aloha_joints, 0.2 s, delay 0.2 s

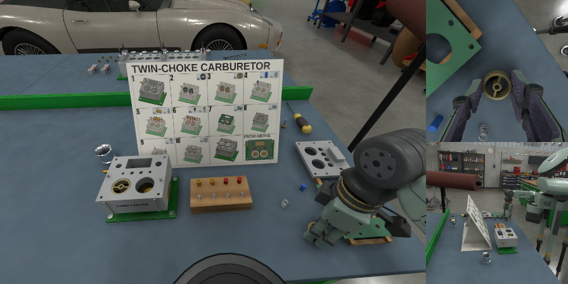R joints 113 101 -68 140 114 -96 -35, 441 -183 887, -1 0 -100, -91 42 1, 39. Torso joints 585. Base. Head 13 45. Camera 236 18 1317, 69 15 -70, 22 -98 0
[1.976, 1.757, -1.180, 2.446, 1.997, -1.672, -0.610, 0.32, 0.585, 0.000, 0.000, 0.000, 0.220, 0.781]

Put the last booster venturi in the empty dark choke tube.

[1.975, 1.757, -1.179, 2.446, 1.997, -1.672, -0.610, 0.27, 0.585, 0.000, 0.000, 0.000, 0.219, 0.781]
